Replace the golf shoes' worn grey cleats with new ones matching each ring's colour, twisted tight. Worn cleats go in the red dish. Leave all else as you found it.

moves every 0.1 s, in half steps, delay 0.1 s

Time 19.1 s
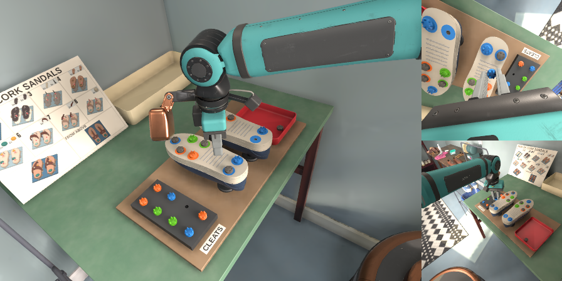C543 R494618363499600500503500400019

R603506579502472499500
R594508573502474499500
R577516559502482499500
R558522544
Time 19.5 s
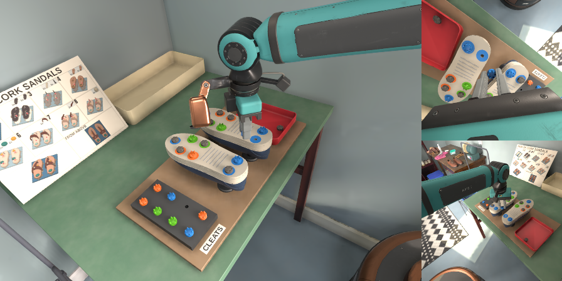C543 R513620377500600500520500402019

R534524524
R517520512
R505512503500500500500
hold
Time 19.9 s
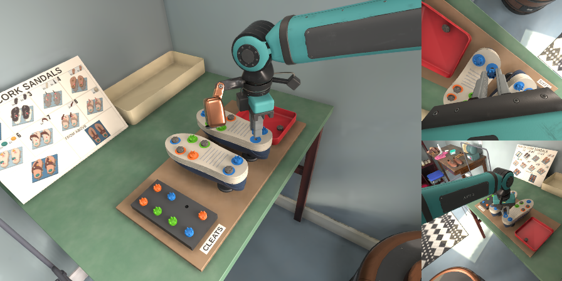C543 R517623380500600500521500402019

hold
hold
R503504498
R502512496
R502516496
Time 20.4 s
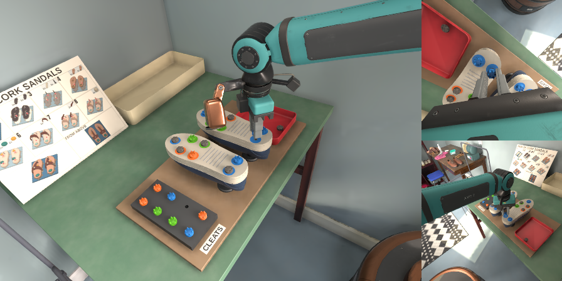C543 R517624380500600500521500402019

R500516497
R502512499
R501510502500506500500
R503506500500540500500
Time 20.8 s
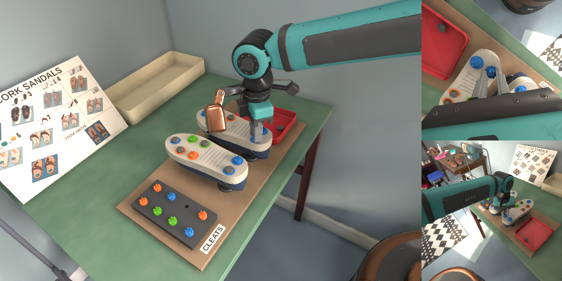C543 R517627380500600500521500402019

R502502499500580500500
R502500499500616500500
R502500499500632500500
R502500499500640500500
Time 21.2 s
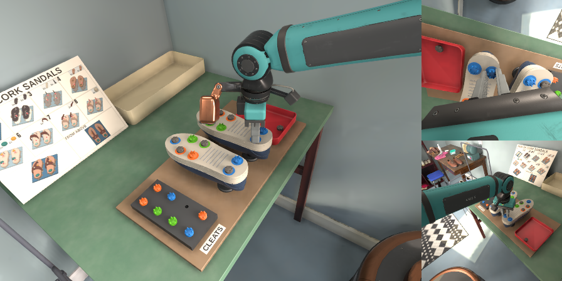C543 R517628380500600500475500403019

R502500499500640500500
R502500499500640500500
R502500499501640502500
R502500499501640502500
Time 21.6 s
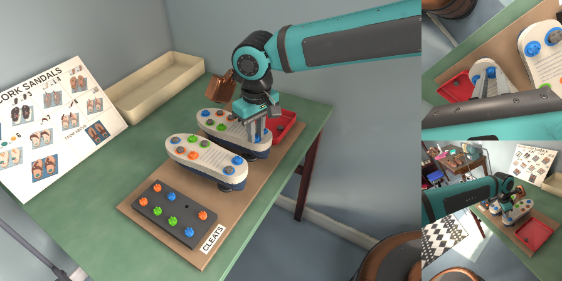C543 R517628380500600500407500463019

R502500499500640500500
R502500499500640500500
R502500499500642500500
R502500499500642500500
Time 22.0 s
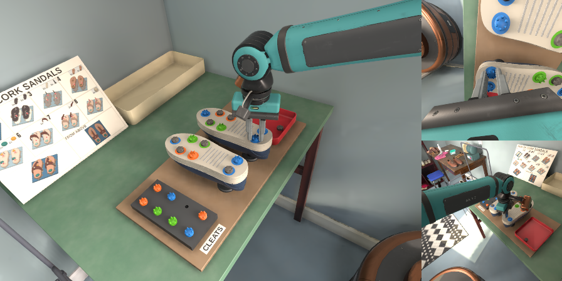C543 R517628380500600500406500533019

R502500499500638500500
R502500499500622500500
R502500499500602500500
R502500499500572500500
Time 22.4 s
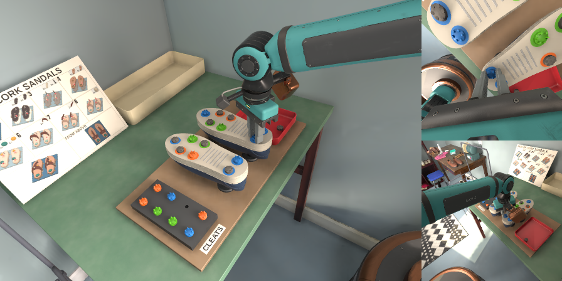C543 R517628380500600500456500590019

R502498499500548500500
R502498499500526500500
hold
hold
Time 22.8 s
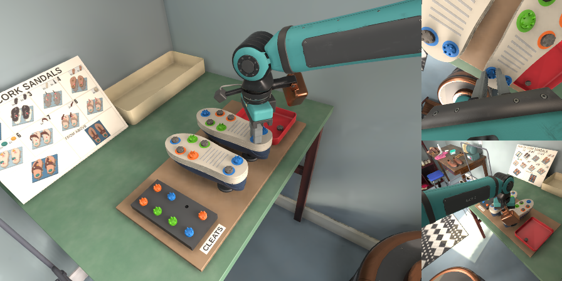C543 R517628380500600500482500598019

hold
hold
R502498499500502500510
R502496499500500500508
R503494500
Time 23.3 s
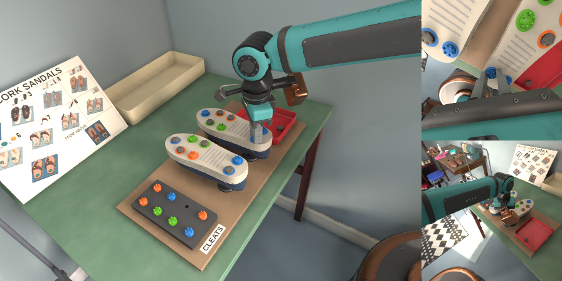C543 R517628380500600500483500599029

R503490500
R503480500
R500468503500500500505
R491460517
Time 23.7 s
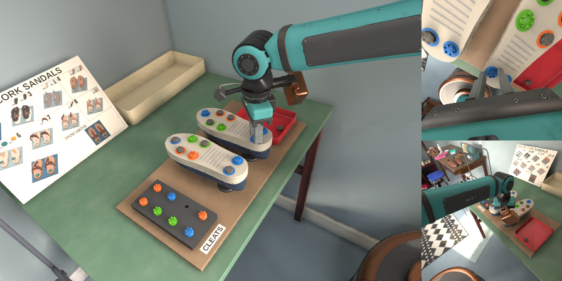C543 R517627380500600500483500598027

R477460539
R461470567
R448482585
R444492593500502500500
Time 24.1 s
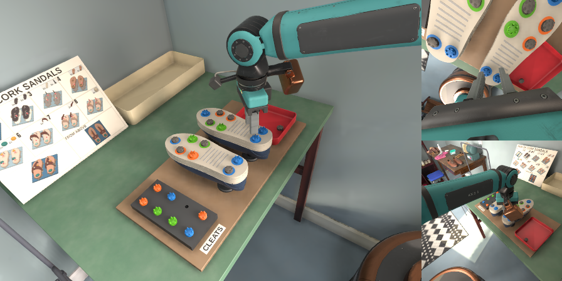C543 R513621385500600500483500598032

R447500588
R457506575
R466512557
R481514533501500502500
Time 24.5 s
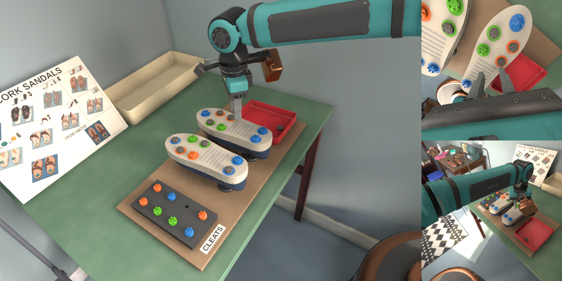C543 R504621400501600499483501599032

R491514517
hold
R501504502
hold
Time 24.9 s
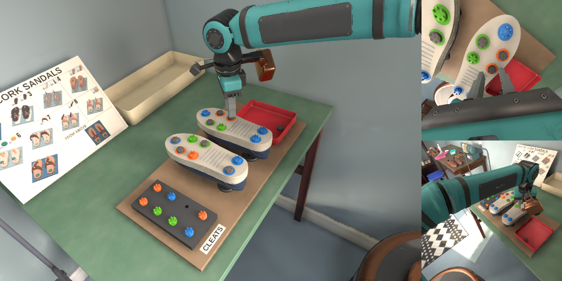C543 R501624405500600500483500599032

hold
hold
R502510499
R504520499500502500500
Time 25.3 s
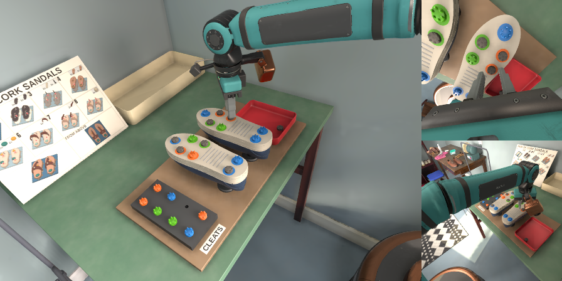C543 R501624405500600500483500599032

R504524499
R503520500
hold
hold
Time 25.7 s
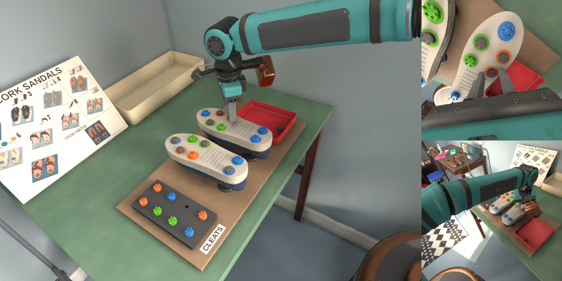C543 R501628405500600500484500599032

hold
R502498499500500500468
hold
hold
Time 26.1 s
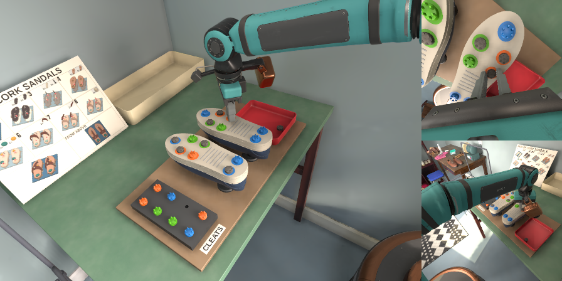C543 R501628405500600500484500599019

hold
R503498500501496502500
R503498500501472502500
R503496500500444500500
R503496500500408500500
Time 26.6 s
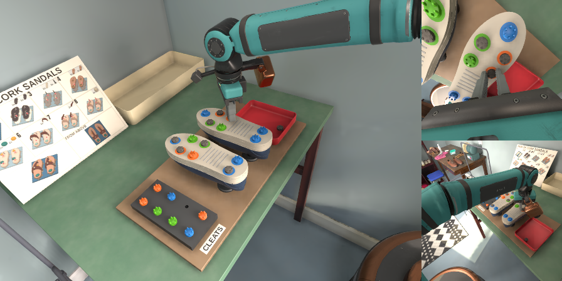C543 R501628405500600500472500596019

R503496500500384500500
R502496499501370502500
R502496499500366500500
R502494499500364500500
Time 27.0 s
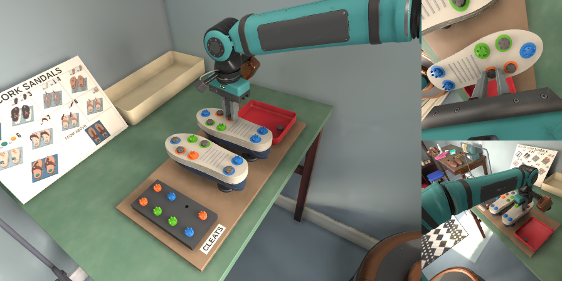C543 R501628405500600500421500562019

R503494500500364500500
R503494500500364503500
R503494500498366501500
R503494500500366500500
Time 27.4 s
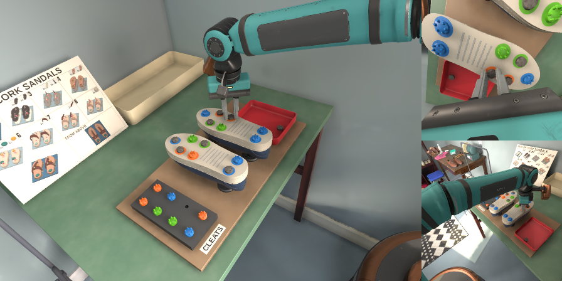C543 R501628405500600500401500487019

R503494500500364500500
R503494500500364500500
R503494500500364500500
R503494500500364500500
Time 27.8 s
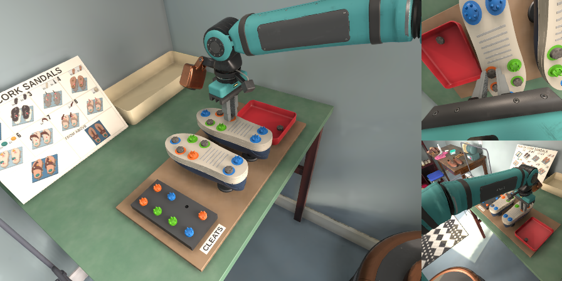C543 R501628405500600500440500420019

R503492500500366500500
R503492500500376500500
R503492500500392500500
R503492500500428500500
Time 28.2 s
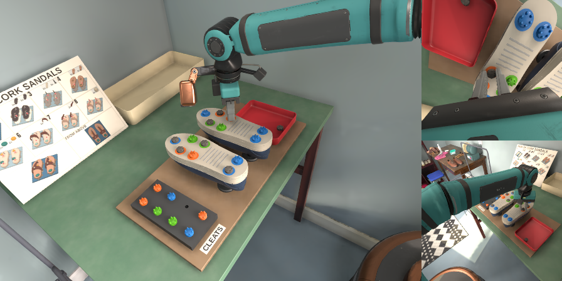C543 R501628405500600500513500401019

hold
R502496499499488498500
R502498499
hold
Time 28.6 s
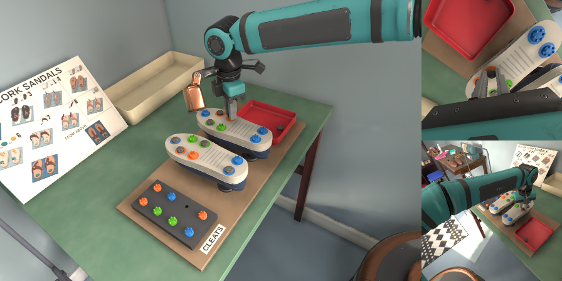C543 R501627405500600500536500407019

hold
R503486500
R504474502500502500500
R507460509501514502500
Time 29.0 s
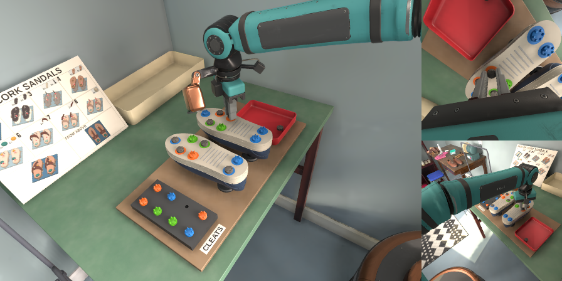C543 R501626405500600500536500407019

R516454520500528500500
R530462540500538500500
R540474557500540500500
R549490568500540500500
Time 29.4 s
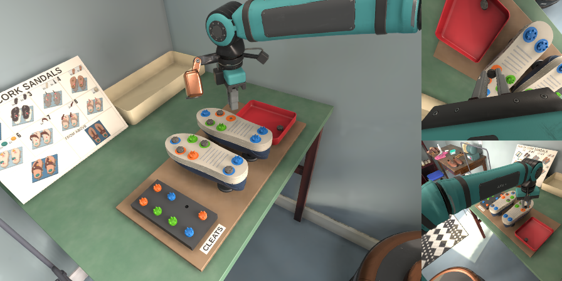C543 R505620411500600500518500402019

R552502571500542500500
R548522567500542500500
R542540559501542502500
R535560547503540500500
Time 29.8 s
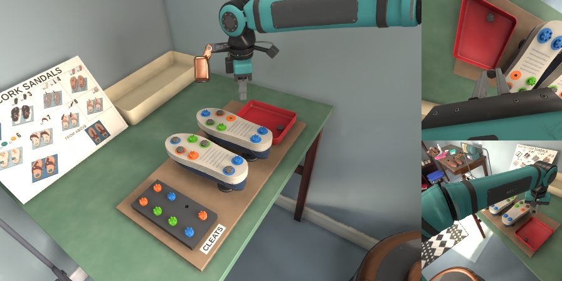C543 R512621421500600499496499400019

R525572534502540499500
R517582522502540499500
R510584513500542500500
R507580505501542502500
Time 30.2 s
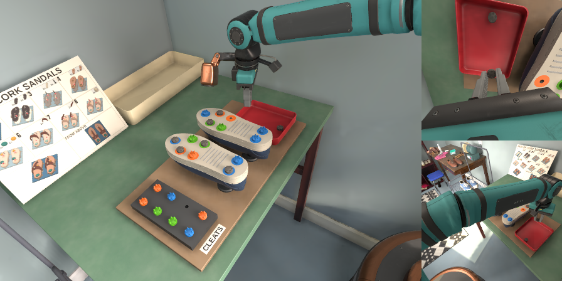C543 R516634427500600500472500404019

R504572502501540502500
R503558500500528500500
R502544499500514500500
R502528499
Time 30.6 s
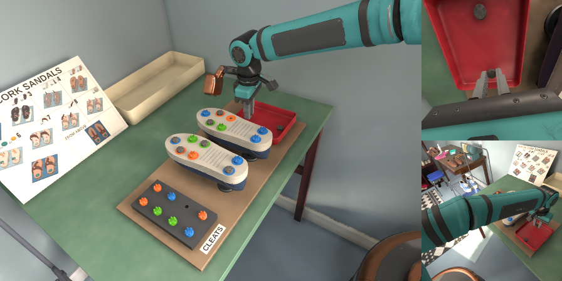C543 R517646428500600500453500412019

R502516499500500500510
R502506499500500500508
hold
hold
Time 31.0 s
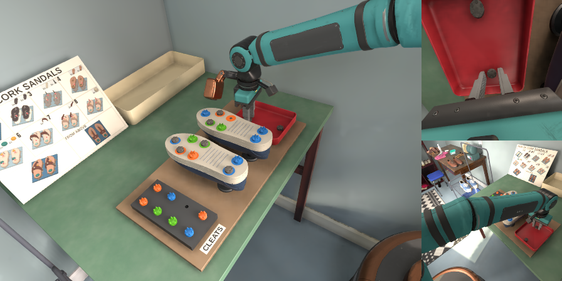C543 R517650428500600500452500412027

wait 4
R502498499
hold
hold
R500480497
R500460497500498500500
R499432496500492500500
R494412492500486500500
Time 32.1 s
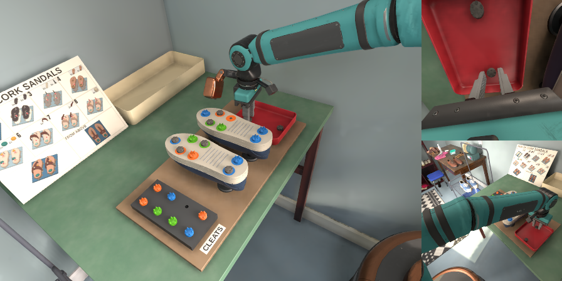C543 R517647427500600500452500412027

R482394481500482500500
R467388465500480500505
R450394447500480500500
R436406433500480500500
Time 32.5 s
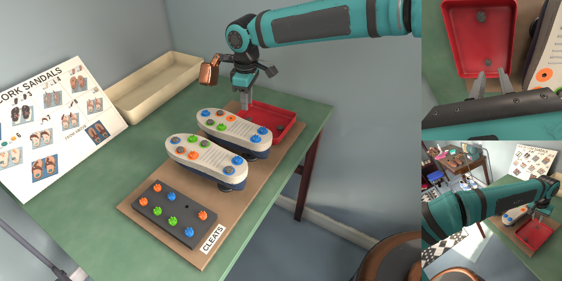C543 R514631425500600500461500408032

R425424419500480500500
R416440411500480500500
R411458404500480500500
R407470403498480501500
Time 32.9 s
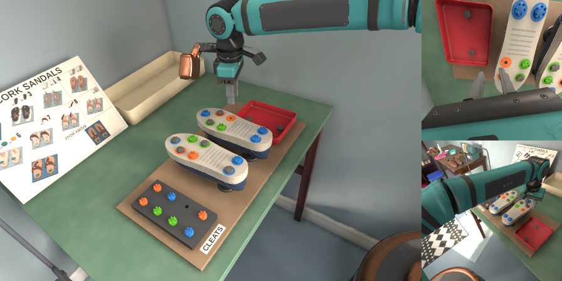C543 R500617410501600500473501404032

R407480403498480501500
R407488403498480501500
R408496400498480501500
R408502400498480501500
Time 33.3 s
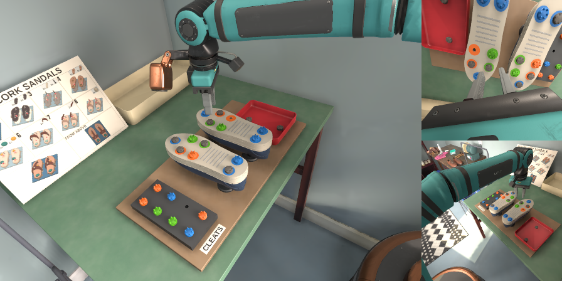C543 R484614394501600500485500401032

R406508401498480501500
R407514403500480500500
R408524404501480502500
R413536406500480503500
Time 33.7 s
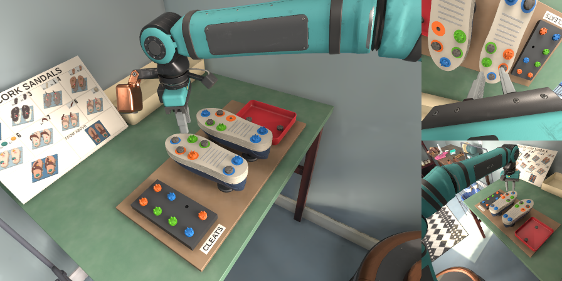C543 R469615379501600500495500400032

R417552412498480501500
R427570420498480501500
R442584436498480501500
R457592452498480501500
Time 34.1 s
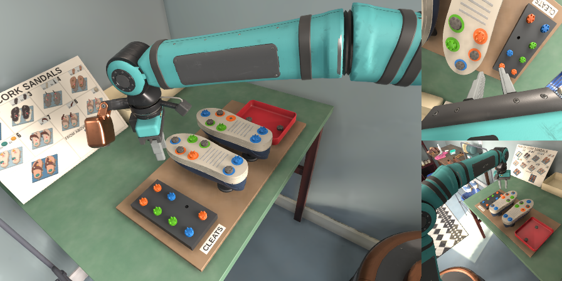C543 R455624364501600500507500400032

R476586473
R488574484
R497550492
R502532499
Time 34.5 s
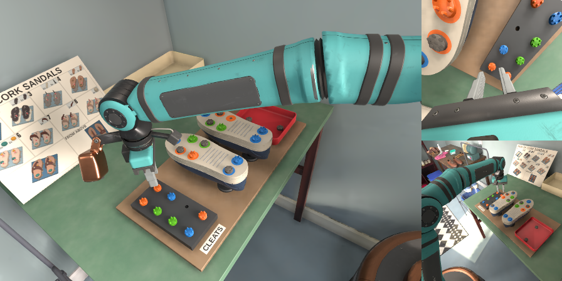C543 R448639358500600500516500401032

R503516500
hold
hold
hold
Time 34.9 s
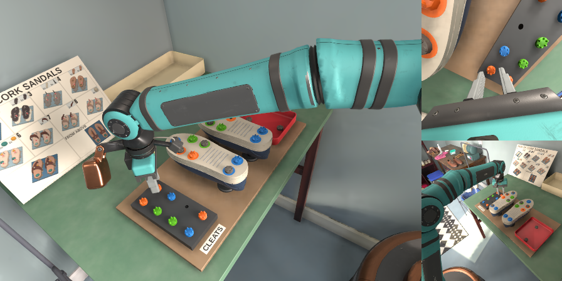C543 R448643357500600500516500401032

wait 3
R503496500
hold
hold
R503506500
R502516503
R502522503
R501520502
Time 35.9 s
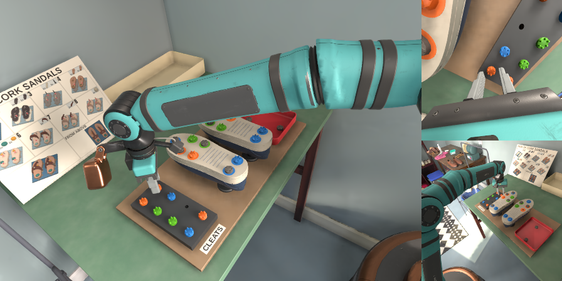C543 R448645358500600500516500401032

hold
hold
hold
R503496500500500500468
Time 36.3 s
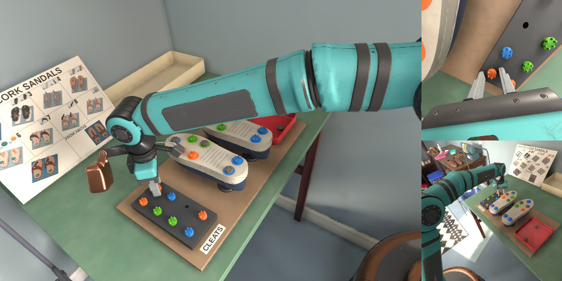C543 R448648358500600500516500401032

hold
hold
hold
R503490500
R503478500
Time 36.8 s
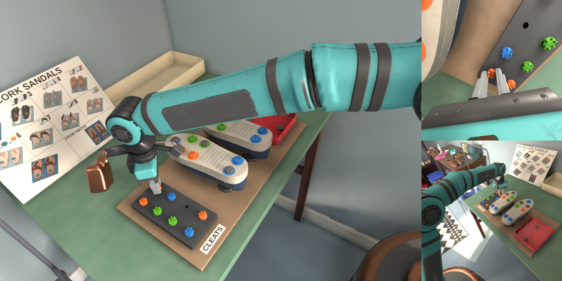C543 R448648358500600500516500401019

R503458500501498502500
R506438501
R511416507
R521396517500498500500
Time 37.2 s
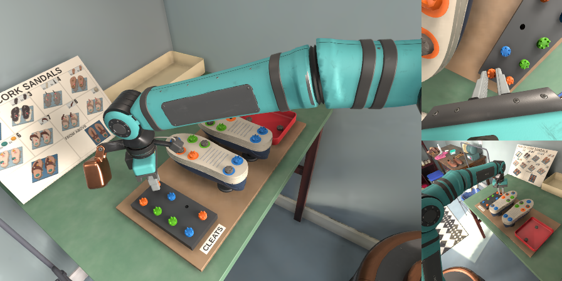C543 R448642358500600500517500401019

R538388531
R557394546
R574412561500498500500
R585432575
